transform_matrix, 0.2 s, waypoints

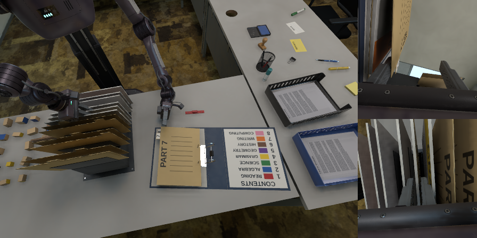R 456 -107 999, -3 34 -94, 92 -36 -16, 13. L 608 149 820, 82 -58 2, 11 18 98, 84. Base. Camera 982 62 1616, -41 20 -89, 52 85 -5
right matrix: 0.392 0.919 -0.030 0.456 0.868 -0.359 0.343 -0.107 0.305 -0.161 -0.939 0.999; gripper: 0.013
left matrix: 0.569 0.109 0.815 0.608 0.795 0.183 -0.579 0.149 -0.212 0.977 0.018 0.820; gripper: 0.084
base: 0.000 0.000 0.000

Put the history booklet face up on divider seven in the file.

right matrix: 0.393 0.919 -0.030 0.456 0.868 -0.360 0.343 -0.106 0.305 -0.161 -0.939 0.999; gripper: 0.000
left matrix: 0.568 0.111 0.815 0.608 0.795 0.183 -0.579 0.149 -0.213 0.977 0.016 0.820; gripper: 0.089
